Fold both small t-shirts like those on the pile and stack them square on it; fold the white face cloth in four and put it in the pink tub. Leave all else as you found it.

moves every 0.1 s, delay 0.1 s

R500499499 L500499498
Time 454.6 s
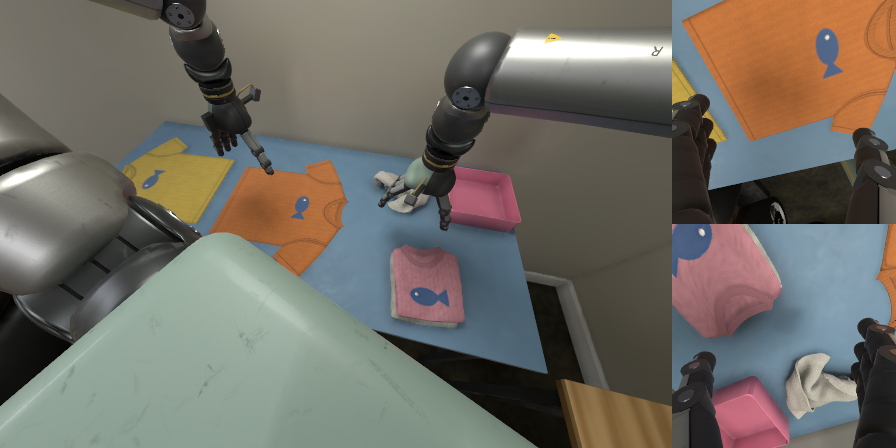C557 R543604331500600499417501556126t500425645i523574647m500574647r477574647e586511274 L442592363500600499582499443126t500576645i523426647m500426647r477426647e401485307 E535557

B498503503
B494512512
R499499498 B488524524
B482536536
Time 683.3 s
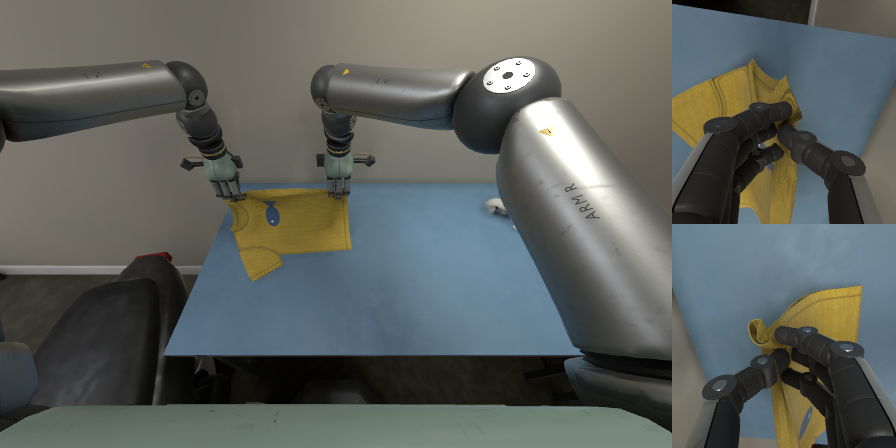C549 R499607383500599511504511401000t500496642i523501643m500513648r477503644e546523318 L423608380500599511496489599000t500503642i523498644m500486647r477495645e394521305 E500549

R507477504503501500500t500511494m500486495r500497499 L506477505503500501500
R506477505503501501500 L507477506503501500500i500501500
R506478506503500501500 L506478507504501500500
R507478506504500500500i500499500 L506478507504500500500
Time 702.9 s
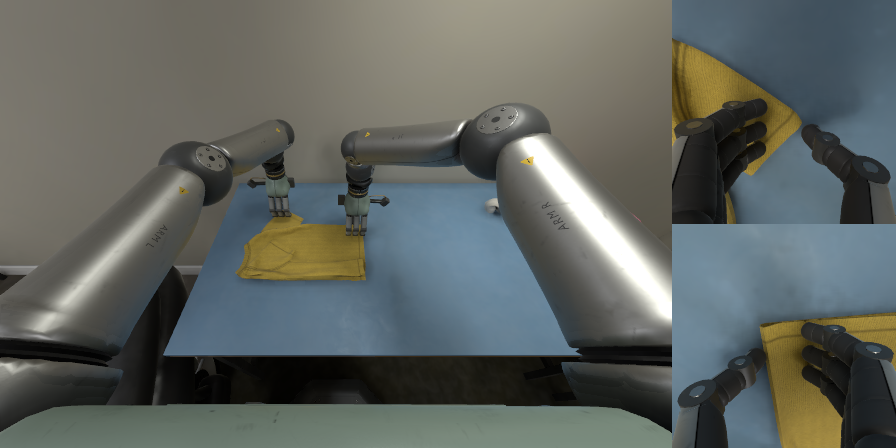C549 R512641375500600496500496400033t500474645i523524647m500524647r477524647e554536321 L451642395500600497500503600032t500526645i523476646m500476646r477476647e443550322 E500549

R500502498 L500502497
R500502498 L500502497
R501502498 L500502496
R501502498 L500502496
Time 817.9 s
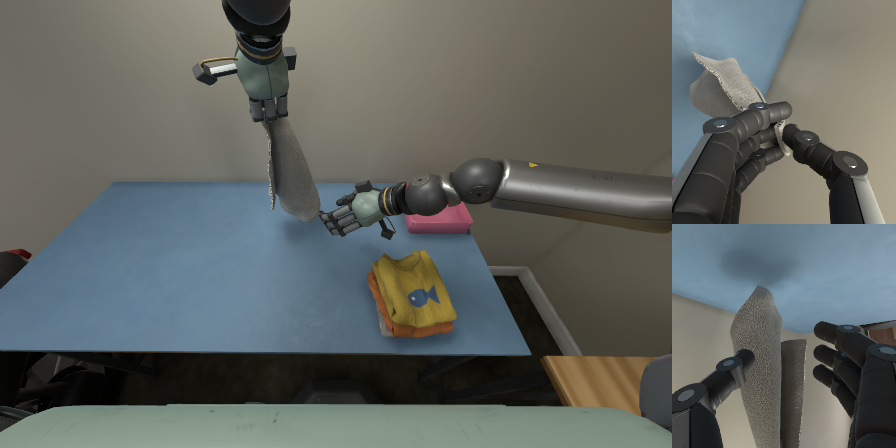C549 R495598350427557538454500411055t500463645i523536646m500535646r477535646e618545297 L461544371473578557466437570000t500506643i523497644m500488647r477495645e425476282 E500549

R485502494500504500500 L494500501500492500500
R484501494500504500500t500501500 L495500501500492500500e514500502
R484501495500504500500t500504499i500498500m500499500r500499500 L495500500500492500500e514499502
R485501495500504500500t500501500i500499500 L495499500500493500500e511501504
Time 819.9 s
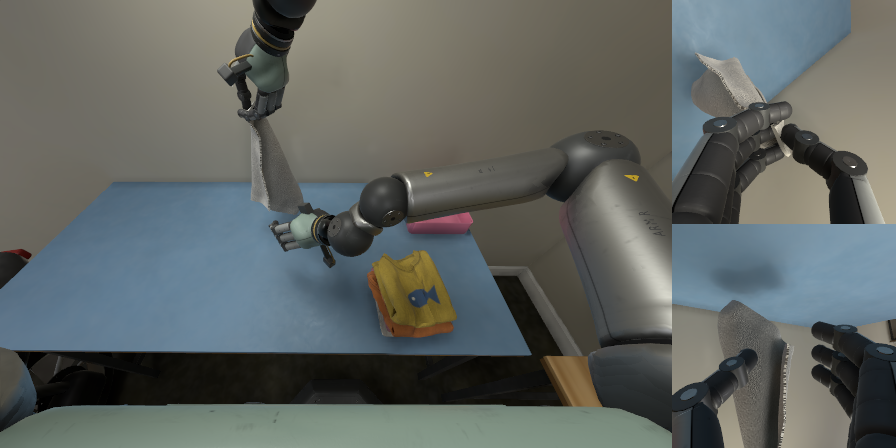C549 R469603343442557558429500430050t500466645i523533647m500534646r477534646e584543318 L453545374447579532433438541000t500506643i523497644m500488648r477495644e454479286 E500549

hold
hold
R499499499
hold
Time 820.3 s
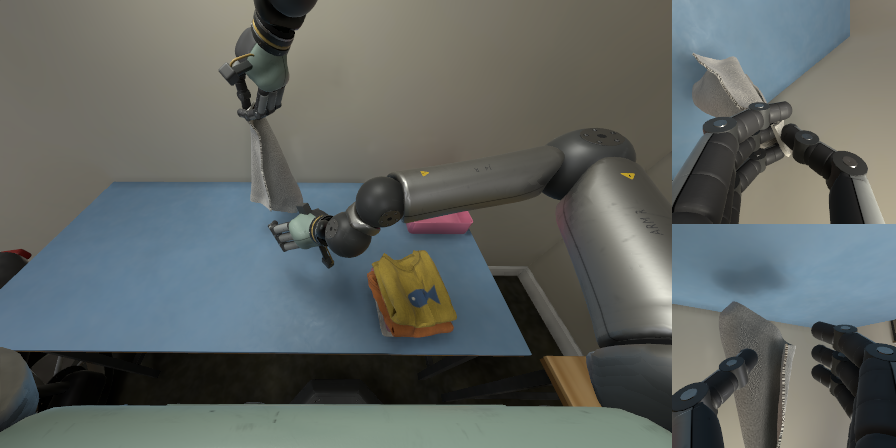C549 R469603343443557559428500430050t500466645i523533647m500534646r477534646e583543318 L453545374447579531432438540000t500506643i523497644m500488648r477495644e454479286 E500549

hold
hold
hold
hold
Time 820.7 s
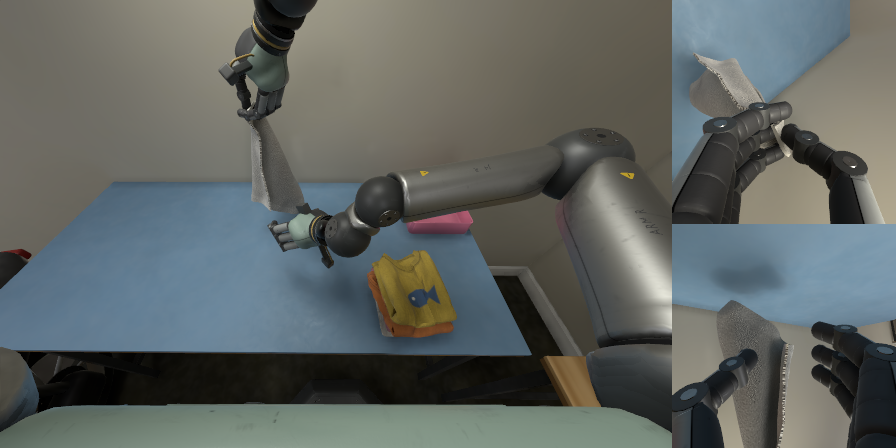C549 R469603343443558559428500430050t500466645i523533647m500534646r477534646e583543318 L453545374447579531432438540000t500506643i523497644m500488648r477495644e454479286 E500549

hold
hold
hold
hold
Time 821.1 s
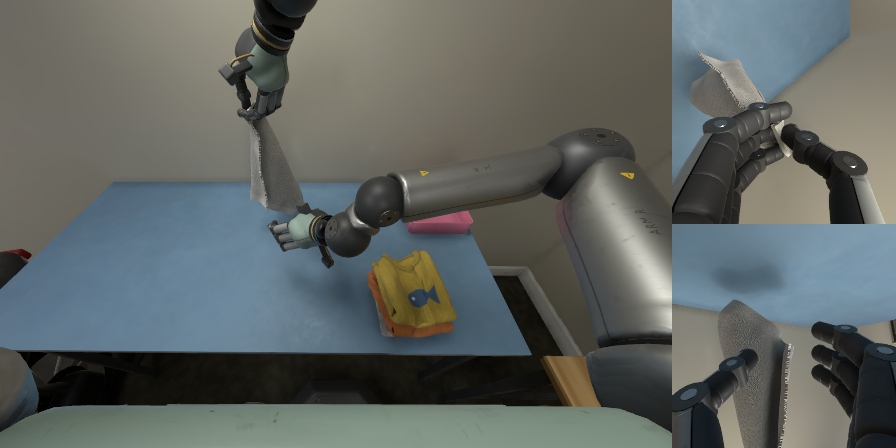C549 R469603343443558559428500430050t500466645i523533647m500534646r477534646e583543318 L453545374447579531432438540000t500506643i523497644m500488648r477495644e454479286 E500549

hold
R497500501502501502500i500499500m500499500r500499500
R494500504504501504500
R492500507505501504500
R491500508505502504500i500499500m500499500
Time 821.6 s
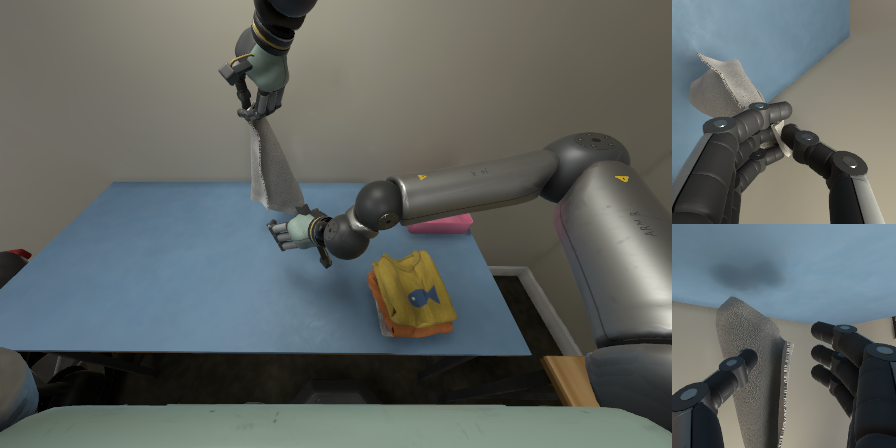C549 R467603344442554561428500431049t500466645i523533647m500533646r477533646e583545318 L453545374447579531432438540000t500506643i523497644m500488648r477495644e454479286 E500549

R488500509504502504500r500499500
R487501510504501504500t500501500m500499500
R486501512505501504500t500503500i500499500m500499500
R486501512505501504500t500501500
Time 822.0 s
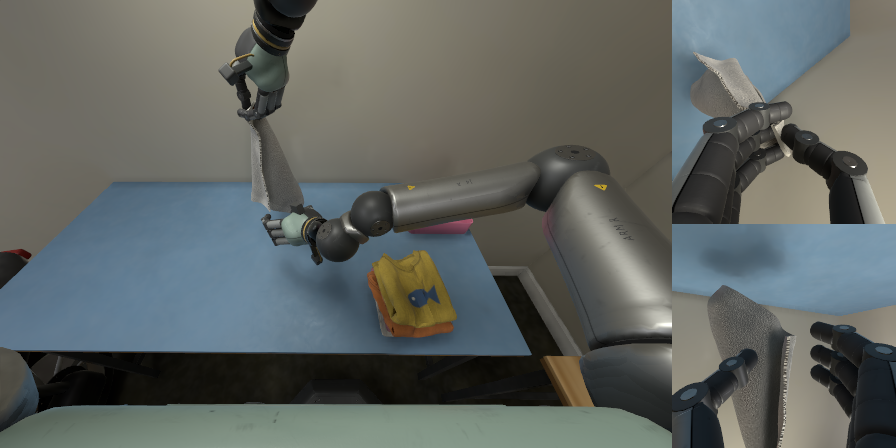C549 R462603349440547565426500433049t500466645i523532647m500532646r477533646e581550319 L453545374447579531432438540000t500506643i523497644m500488648r477495644e454479286 E500549

R486500511504501504500t500503500i500498500m500499500r500499500
R487500511504501504500t500501500i500499500
R488500510505501504500t500501500e489501503
R490500509505502504500m500499500r500499500e487499503
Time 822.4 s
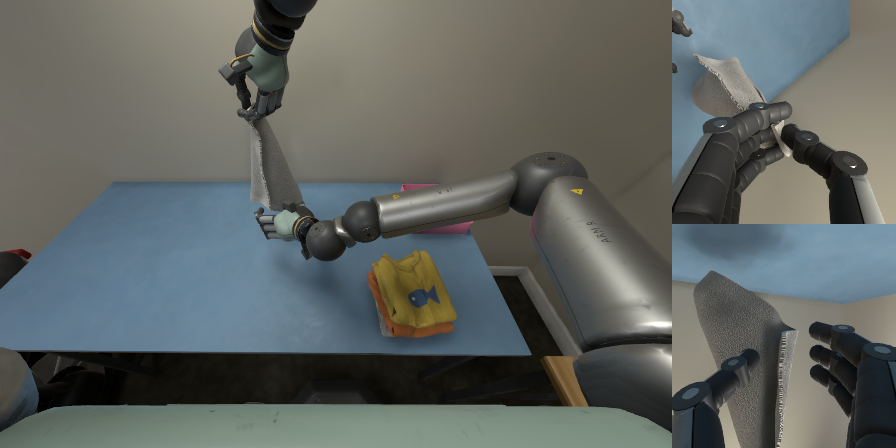C549 R456603354439539569425500434046t500468645i523531647m500532646r477532646e577553320 L453545374447579531432438540000t500506643i523497644m500488648r477495644e454479286 E500549

R491500508504501503500
R492500508i500499500m500499500
R493499508502500501500r500499500
R494500507502501502500m500499500
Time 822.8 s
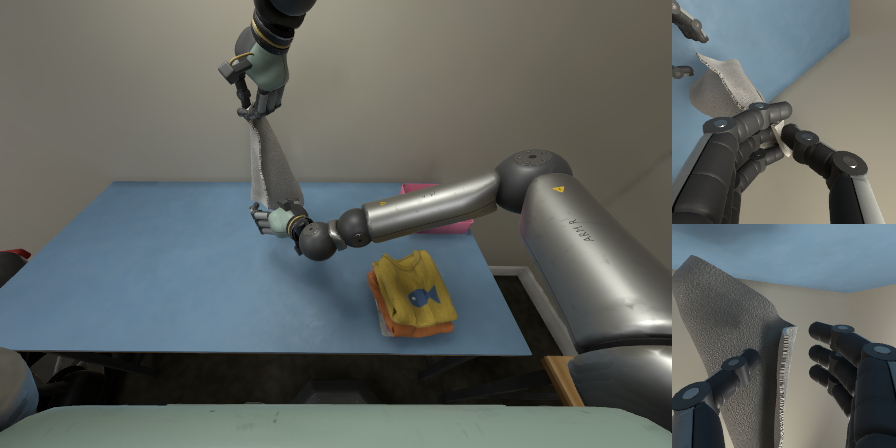C549 R452603359439533572424500435045t500468645i523531647m500531646r477531646e572552321 L453544374447579531432438540000t500506643i523497644m500488648r477495644e455479286 E500549

R493500507502501502500i500499500r500499500
R493500506502500502500t500501500m500499500
R494500506502500501500t500503499i500499500m500499500
R495500505502500501500t500506499i500497500m500497500r500498500
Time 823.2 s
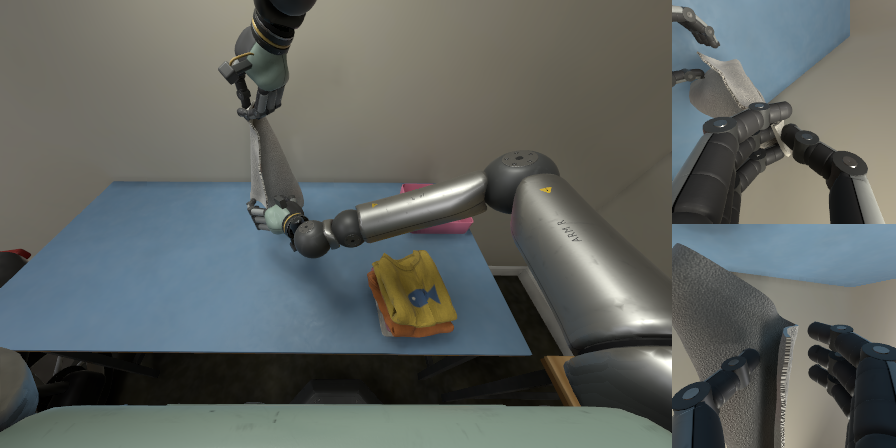C549 R449604362438529573423500436044t500468645i523530647m500530647r477531646e569553322 L453544374447579531432438540000t500506643i523497644m500488648r477495644e455479286 E500549

R496499503502501502500t500501500i500499500m500499500r500500501
R497499502r500499500
R499500501
Rr500499500
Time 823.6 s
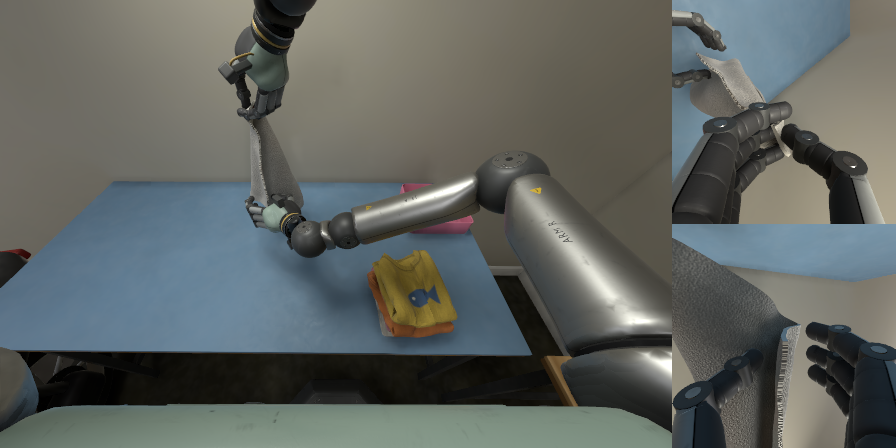C549 R447604365439526575423500437040t500471645i523529647m500529646r477530647e566553322 L453545374447579531432438540000t500506643i523497644m500488648r477495644e455479286 E500549

hold
R500499499
hold
Rt500502500i500498500m500498500r500498500
R501500498i500499500m500499500
R502500497t500500501r500499500
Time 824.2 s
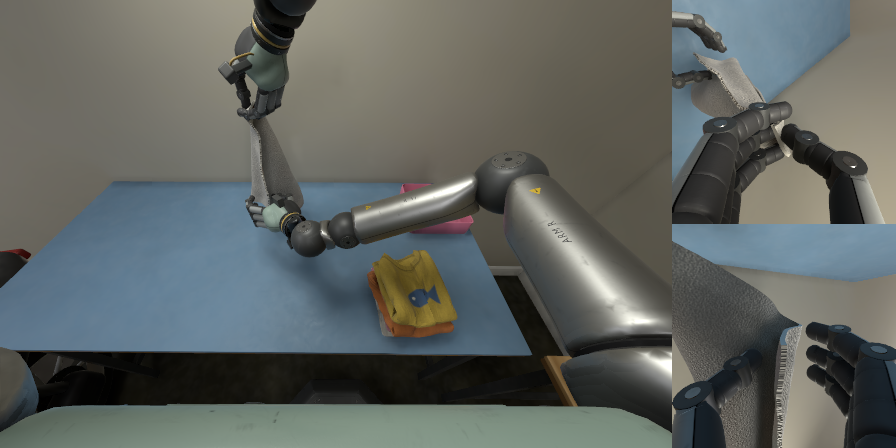C549 R447604365439526575423500436040t500471645i523528647m500528646r477528647e566553322 L453545374447579531432438540000t500506643i523497644m500488648r477495644e455479286 E500549

R502500496t500503500i500497500m500497500r500497500
R502500496t500505500i500495500m500495500r500495500
R502500496t500506500r500495500
R501500497t500505500i500495500m500495500r500495500
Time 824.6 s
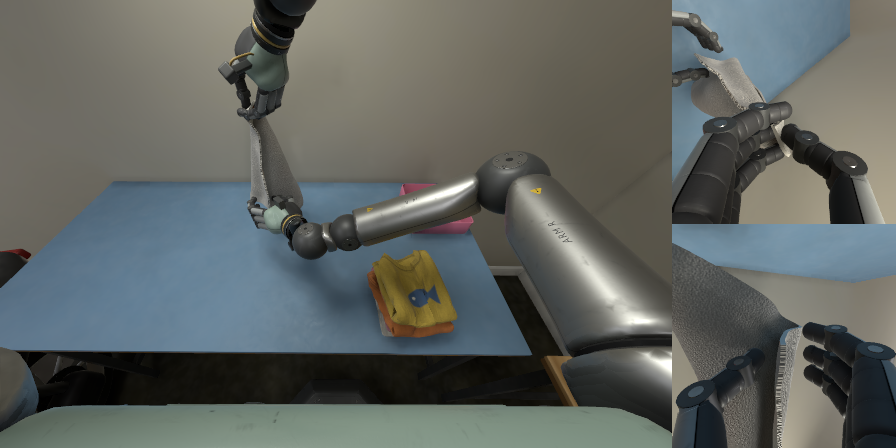C549 R448604364439526575423500436033t500474645i523525647m500525646r477525647e567553322 L453545374447579531432438540000t500506643i523497644m500488648r477495644e455479286 E500549

Ri500499500m500499500r500499500
Rt500501500
Rt500503500i500497500m500497500r500497500
Rt500504500i500495500m500495500r500495500
hold
Rt500504499i500499500m500499500r500498500
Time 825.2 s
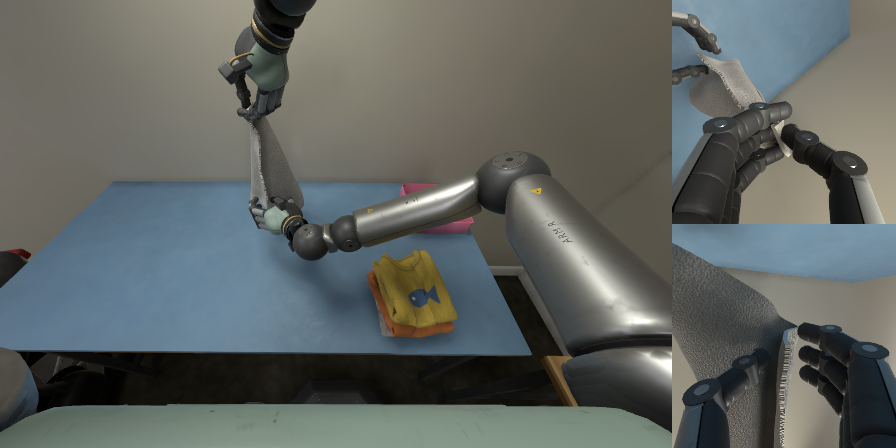C549 R448605363439526575423500436024t500479645i523520647m500520646r477520647e567553322 L453545374447579531432438540000t500506643i523497644m500488648r477495644e455479286 E500549

Rt500501500i500499500
Rt500503500i500497500m500497500r500497500
Rt500503500i500498500m500498500r500498500
Rt500500501i500499500m500500501r500499500
Rt500502500i500498500m500498500r500498500
Rt500504498r500498499
Rt500501500i500499500m500499500r500499500
Rt500503500i500497500m500496500r500497500
Rt500501500i500499500m500499500r500500501
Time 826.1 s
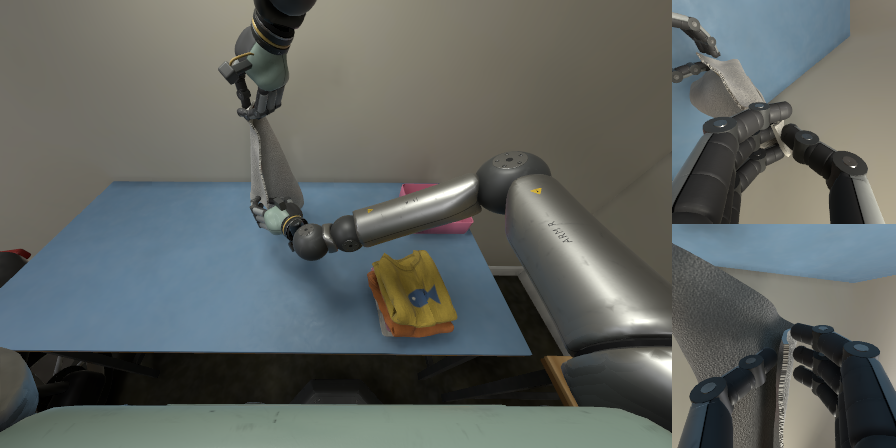C549 R448605363439526575423500436012t500485645i523514647m500515647r477514647e567553322 L453545374447579531432438540000t500506643i523497644m500488648r477495644e455479286 E500549

Rt500506498i500496499m500496499r500497499
Rt500501500i500498500m500498500r500498500
Rt500501500i500499500m500498500
Rt500506498i500497499m500496499r500496499
Rt500512495i500494497m500493497r500493497
Rt500513494i500493497m500493497r500493497
hold
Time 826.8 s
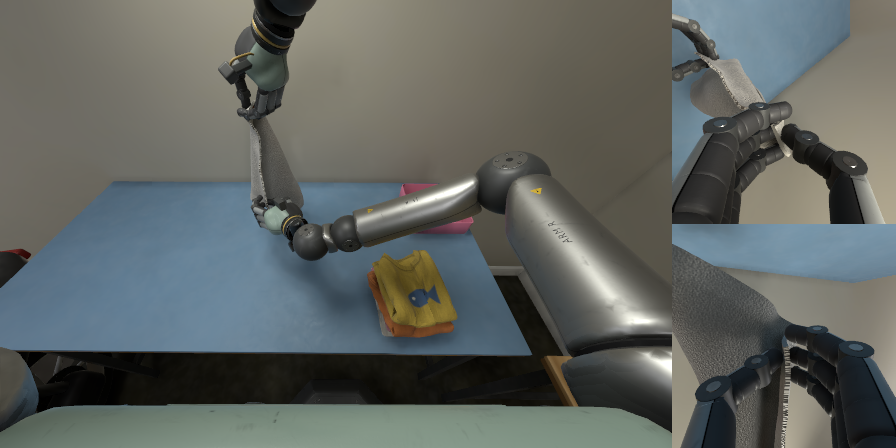C549 R448605363439526575423500436003t500491643i523509645m500511646r477508645e567553322 L453545374447579531432438540000t500506643i523497644m500488648r477495644e455479286 E500549

Rm500493498
Ri500498500r500498500
hold
hold
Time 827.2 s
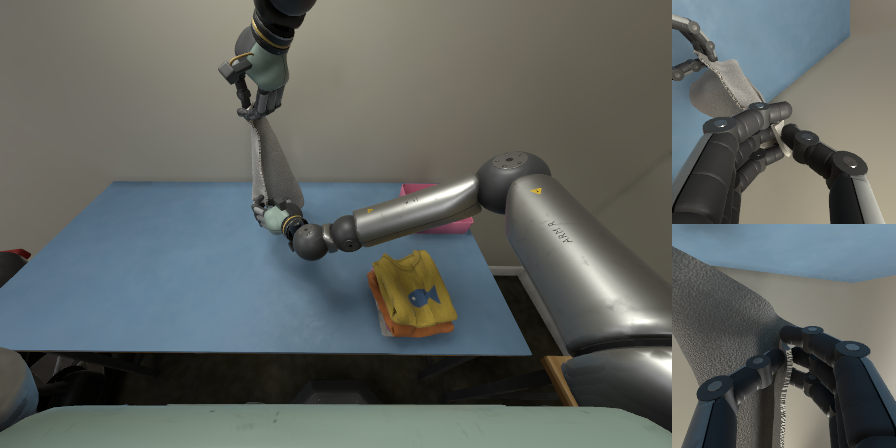C549 R448605363439526575423500436002t500492643i523505644m500512646r477506644e567553322 L453545374447579531432438540000t500506643i523497644m500488648r477495644e455479286 E500549

Rt500510496
Rm500491498
Ri500499500
Rm500490497r500498499
Rt500510495i500498500r500497499
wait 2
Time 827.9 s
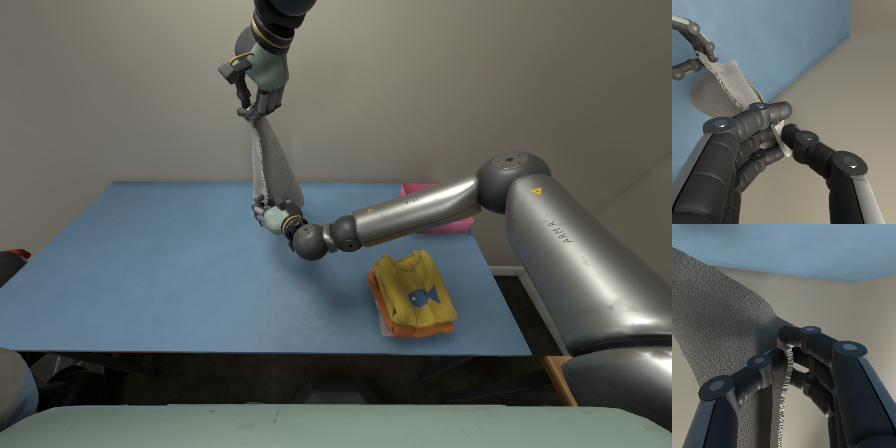C549 R448605363439526575423500436002t500492643i523504644m500512647r477505644e567553322 L453545374447579531432438540000t500506643i523497644m500488648r477495644e455479286 E500549

Rt500511495
hold
hold
Rm500489497
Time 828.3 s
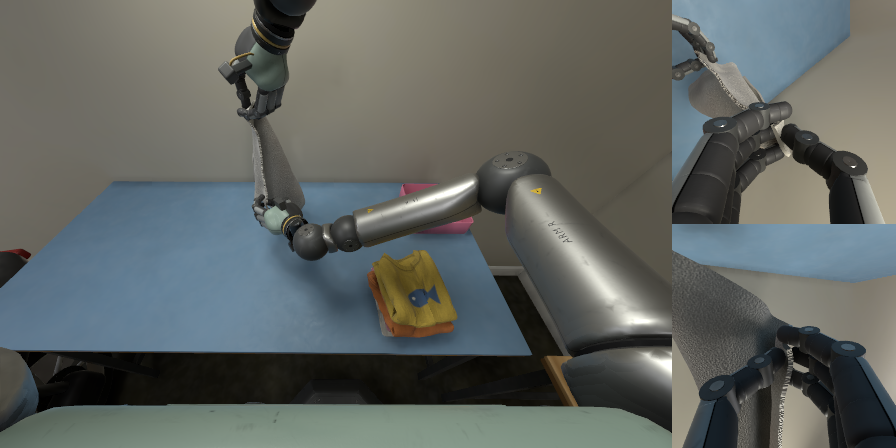C549 R448605363439526575423500436002t500493643i523503644m500513647r477504644e567553322 L453545374447579531432438540000t500506643i523497644m500488648r477495644e455479286 E500549

hold
Rm500489496
Rr500497499
hold
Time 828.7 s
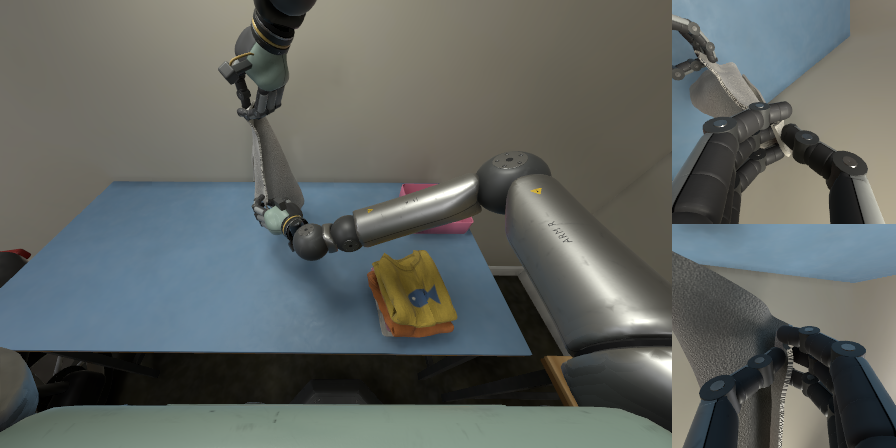C549 R448605363439526575423500436002t500493644i523503644m500512647r477504644e567553322 L453545374447579531432438540000t500506643i523497644m500488648r477495644e455479286 E500549

hold
R502498498499498499500i500499499 L499499498500495496500
R505496498498495497500 L497499497500491492500
R507495498498494496500 L496499497499490491500e499503506
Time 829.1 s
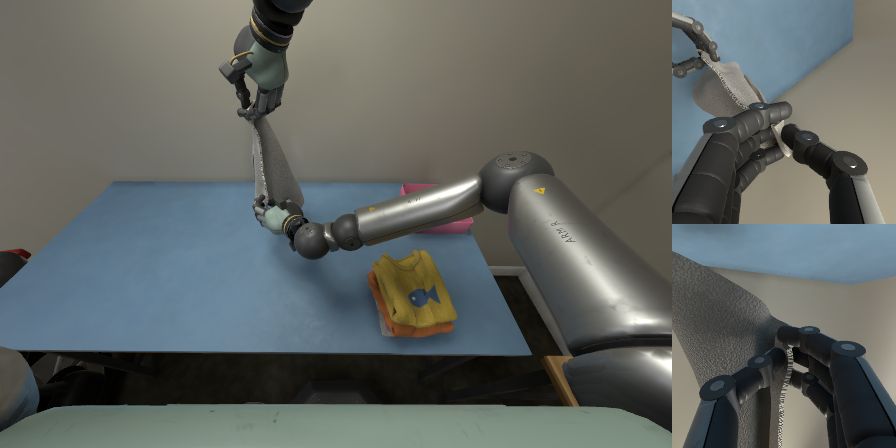C549 R449604363437527573424500435002t500493644i523503644m500512647r477504644e568553322 L453544374449581529428441537000t500506643i523497644m500488648r477495644e454479286 E500549

R507495497497495496500i500499500 L495499497499490491500
R508494495497495496500 L495499496499490492500
R510494496497495496500 L493500495499490491500
R510493496497494496500 L493500495499490491500
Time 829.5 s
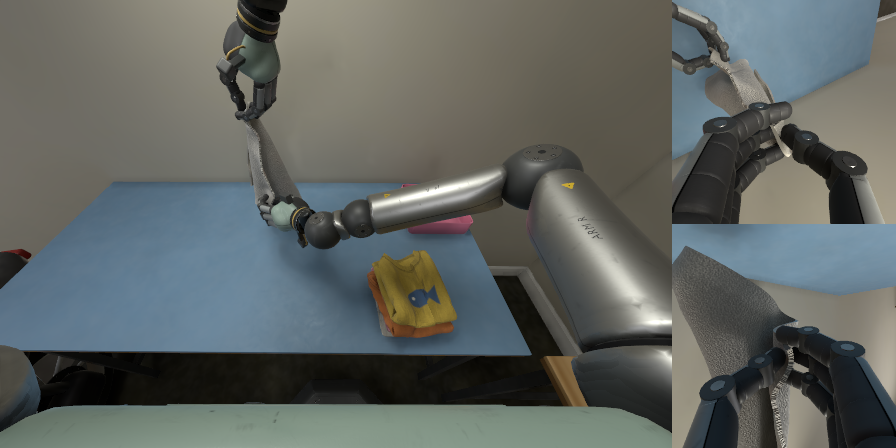C549 R453603362434534566430502429002t500493643i523502644m500513647r477504644e574550321 L450545373456587520416452526000t500506643i523497644m500488648r477495644e452480288 E500549

R511492495497494496500 L492500495499490491500
R512492495497495496500e513485496 L493500495499490491500
R512492494497495496500e511484496 L492500494500490491500
R512492494497495496500m500488496e512485495 L491500493500490491500
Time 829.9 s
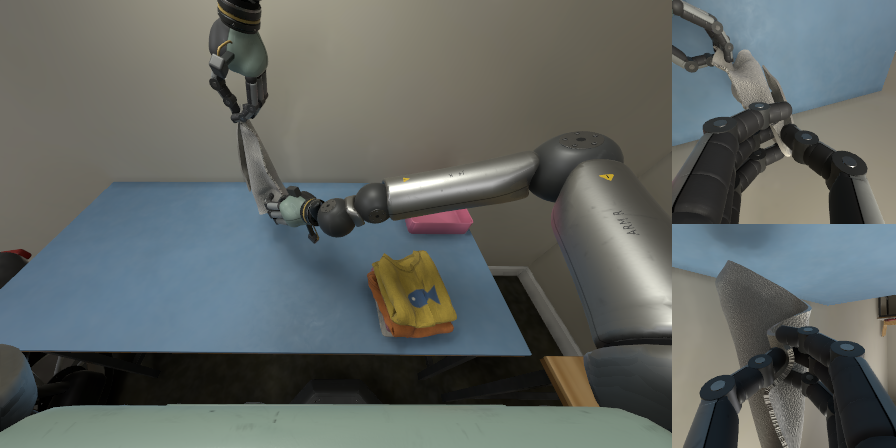C549 R458600360431541559436503423002t500493643i523502644m500513647r477504644e581544319 L448545371466593512407465512000t500505643i523497644m500488648r477495644e447481290 E500549

R512491494497495496500e514488494 L491501493499490491500
R513491495497495497500e512487494 L492500493499490492500
R514491494497495497500t500511495e513486493 L491500493499490492500
R513491493497494496500 L491500493499490491500
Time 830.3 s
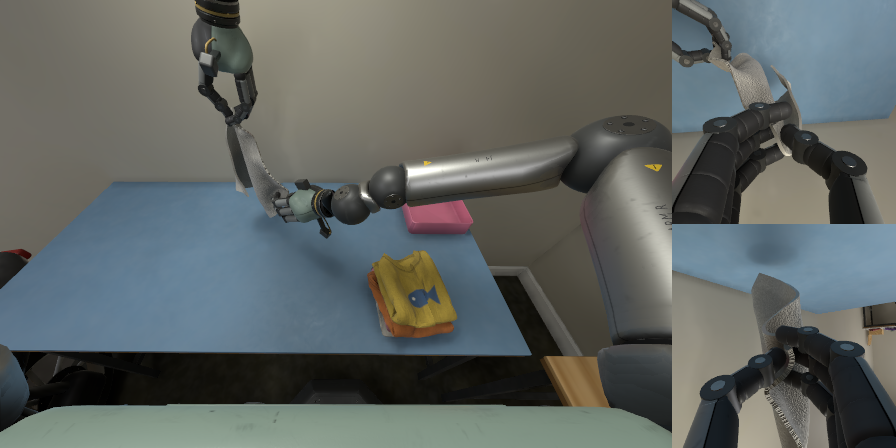C549 R463597358429547552442502418002t500493643i523502644m500513648r477504644e587538316 L444546369477597507403477498000t500505643i523498644m500488648r477495644e440481291 E500549

R512490494498494496500 L491500493499490491500
R511490494497495496500 L490500493499490491500
R511490493497495496500 L491500493498490491500
R511490493497495496500i500499500 L491501492498490491500e485500496
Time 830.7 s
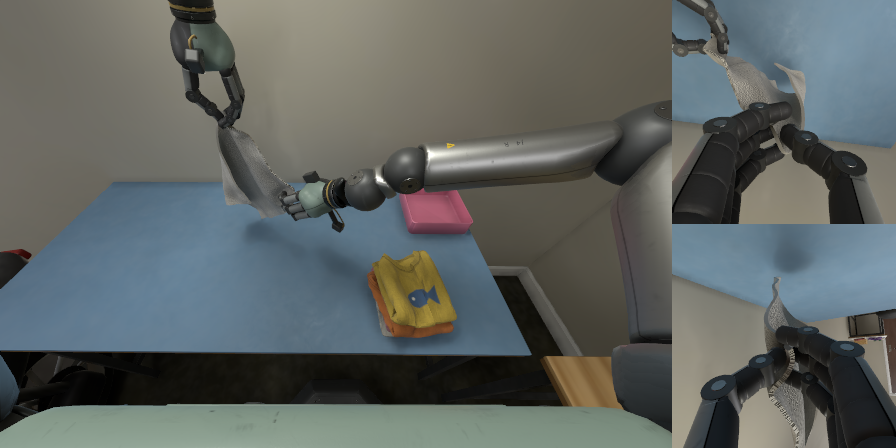C549 R469593355428554544449502414002t500494644i523502644m500513648r477504644e593532313 L440546366490599503402490483000t500505642i523498644m500487648r477495644e431481290 E500549

R510491493497494496500 L491501492499490491500e481498493
R509491493497494496500 L491500491499490492500e479501494
R508491493497495496500 L492501491499490492500e477502495
R506491494497495496500 L493501492499490491500e475503495
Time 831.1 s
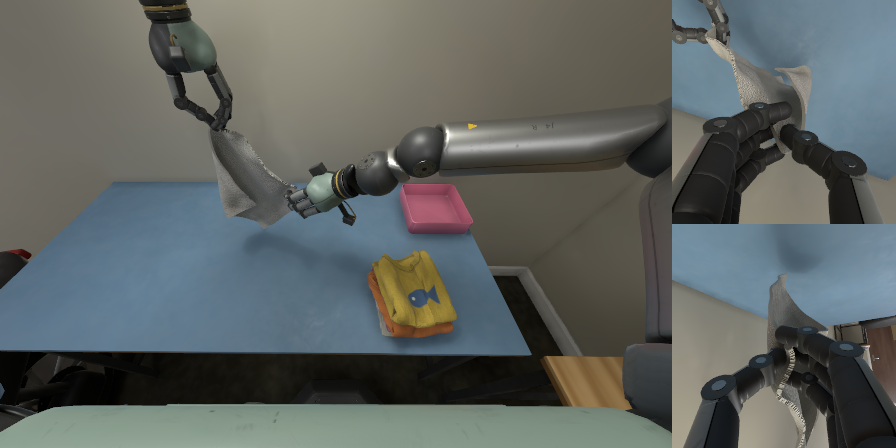C549 R473590352428560535457501410002t500494643i523502644m500513648r477504644e597527310 L437547363502600500405502468000t500505642i523498644m500487648r477496644e422480287 E500549

R505492494498495496500 L493501492499490491500e475504494
R504491493498495495500 L493502491498490492500e481504495
R504491491498495493500 L494502490496490493500e485505497
R503490491499496493500 L494503489495490493500e485506500
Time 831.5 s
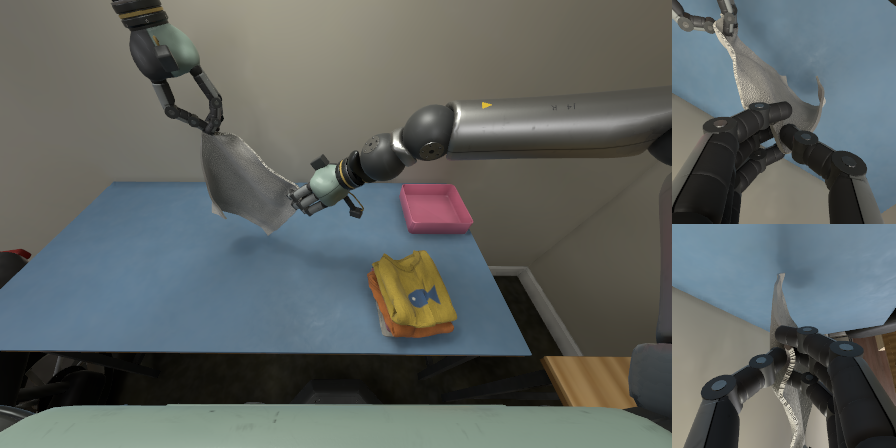C549 R476586349430566527464500407002t500494643i523502644m500514648r477504644e597522308 L434548360515599498412513454000t500505642i523498644m500487648r477496644e411481284 E500549

R502490491499496493500 L494505488495490493500
R502490490498496493500r500497500 L494506486495491494500
R503490490498496493500 L493507485495491494500
R503490489499496493500m500487495 L494507485495490493500
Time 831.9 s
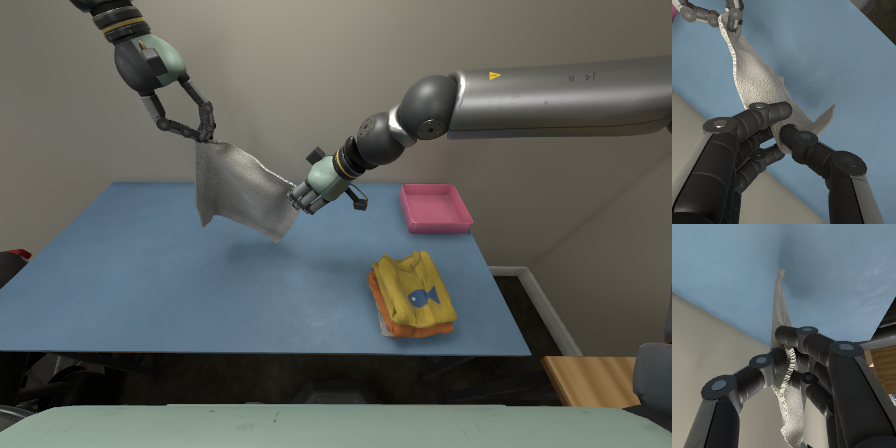C549 R477583345436574522470502405002t500494643i523502644m500514648r477503644e595515306 L431550355525597494422517440000t500505642i523498644m500487648r477496644e402484282 E500549

R503490488499496493500t500511495i500499500 L494508484495490493500t500491496
R502489488498496493500 L494509483495491494500
R502489488498496492500m500486495 L494510482495490494500i500501500
R502490488499496493500 L494509483496490494500
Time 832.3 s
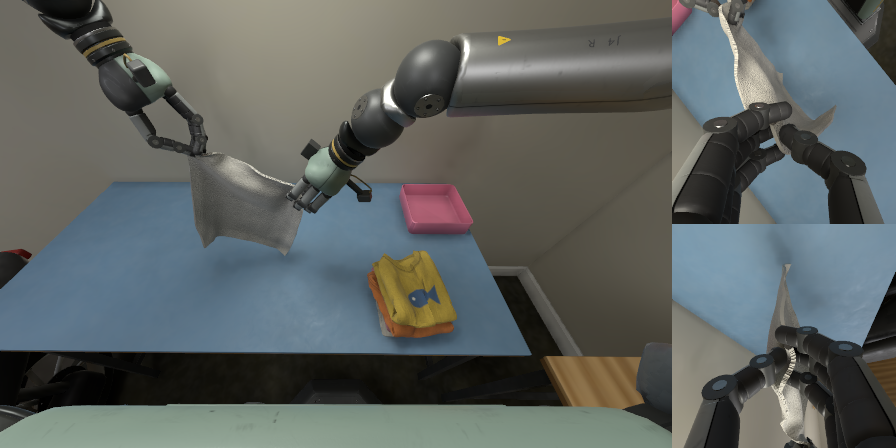C549 R478579341444581516476503403002t500494643i523502644m500514648r477503645e591508305 L429554348536593491433519428000t500504642i523498644m500487648r477496644e390490279 E500549

R503489489499496493500t500511494i500498499r500497499 L494510483495490493500m500514495
R503490488499496493500 L495510483495490493500r500502499
R502490488498496493500 L496510483495490493500
R502491488498496493500e485484494 L496509483495491493500t500491496
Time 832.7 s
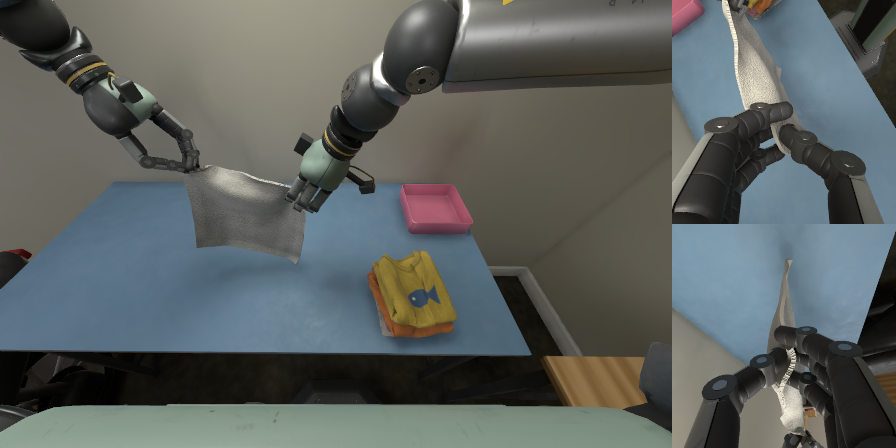C549 R480575336452587512482503402002t500495643i523501644m500514648r477502645e587502303 L426559341547588491448520417000t500504642i523498644m500487648r477496644e377499273 E500549

R502491489499496493500e485484494 L496509483495491494500
R502491490499496493500 L496509484495490494500
R502492490498496493500 L496508485495490494500
R502492491498496493500 L497508486495490493500t500491495
